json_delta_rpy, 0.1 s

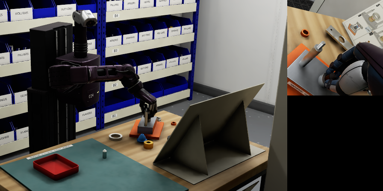R 475 -179 71, 0 0 -100, 97 25 0, 7, tips 13 29 104, 20 48 106, 5 48 105, -8 34 51, -17 33 47. Base. Camera 1176 -1876 759, -37 87 -31, 91 40 4

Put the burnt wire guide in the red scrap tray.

{"arm": {"position": {"x": -0.1, "y": -0.3, "z": 13.5}, "grip": 0.00, "ring": {"ring_x": 0.1, "ring_y": -0.1, "ring_z": -1.3}, "little": {"little_x": -0.3, "little_y": 0.0, "little_z": -1.1}}}
